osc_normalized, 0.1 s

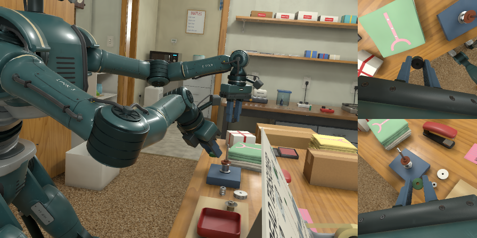R 519 33 117, 54 46 -70, 65 -76 -1, 23. L 606 291 169, 0 0 -100, -83 -56 0, 26. Base. Camera 409 -873 380, 0 98 -19, 100 1 9

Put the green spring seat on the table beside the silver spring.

[-0.005, -0.024, -0.129, 0.000, 0.000, 0.000, 1.00, 0.000, 0.000, 0.000, 0.000, 0.000, 0.000, 0.78, 0.000, 0.000, 0.000]
